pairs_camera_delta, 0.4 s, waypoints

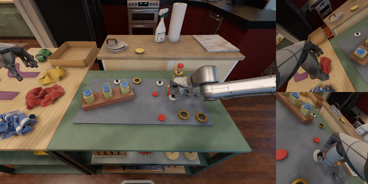R 214 17 682, 0 70 71, -56 -60 58, 7, tips 16 34 134, 17 67 135, 7 48 70, -11 45 62. L -480 -92 496, -1 70 72, 10 72 -69, 78, tips 11 -4 134, 25 -97 136, 7 -98 135, -11 -98 131. Base. Head 0 46. Camera 599, 0 -70 -72

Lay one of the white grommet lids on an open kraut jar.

R: position x=-134 y=-58 z=-10 rotation rx=+0.0 ry=+0.0 rz=-0.1 grip=-7 thumb thumb_x=+0 thumb_y=+7 thumb_z=-1 index index_x=+1 index_y=-6 index_z=-2 middle middle_x=+0 middle_y=-1 middle_z=+1 ring ring_x=+0 ring_y=+0 ring_z=+0 | L: position x=-1 y=+0 z=+1 rotation rx=+0.0 ry=+0.1 rz=+0.0 grip=-1 thumb thumb_x=+0 thumb_y=-1 thumb_z=+0 index index_x=+0 index_y=+0 index_z=+0 middle middle_x=+0 middle_y=+0 middle_z=+0 ring ring_x=+0 ring_y=+0 ring_z=+0 | base forward=+0 left=+0 turn_left=+0.0
